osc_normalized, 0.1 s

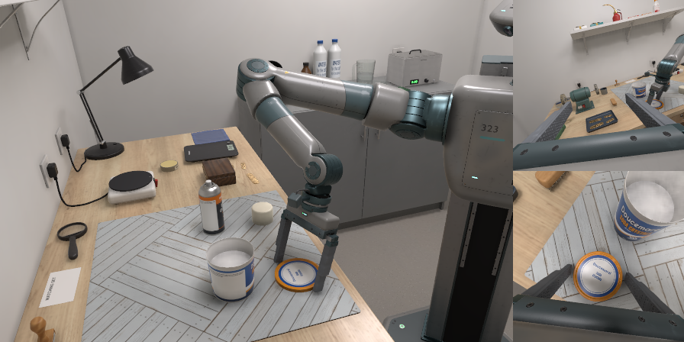R 462 -404 19, 29 -12 -95, -39 -92 0, 128. L 530 68 303, 57 -81 -13, -82 -56 -10, 128. Camera 1157 -93 662, -77 -46 -44, -49 87 -5

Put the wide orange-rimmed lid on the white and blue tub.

[0.002, 0.001, -0.004, 0.000, 0.000, 0.000, -0.72, 0.000, 0.000, 0.000, 0.000, 0.000, 0.000, -1.00]
